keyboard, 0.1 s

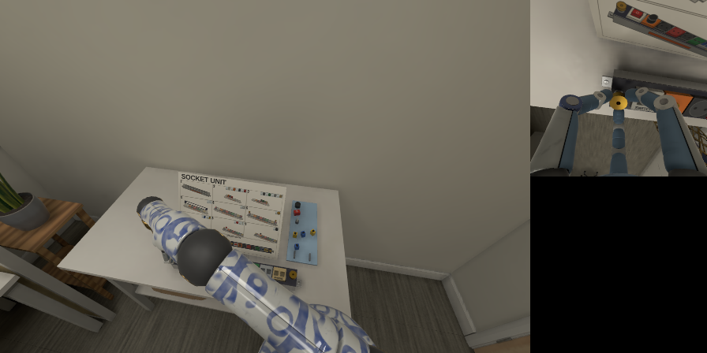R -330 741 376, -1 100 -2, 86 -1 -51, 24, tips 0 -19 146, 17 10 146, -18 11 146. Base. Camera 811, 0 69 73, 100 0 0

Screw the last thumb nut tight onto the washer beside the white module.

> q5 z3 index 0 1 0 middle -2 1 0
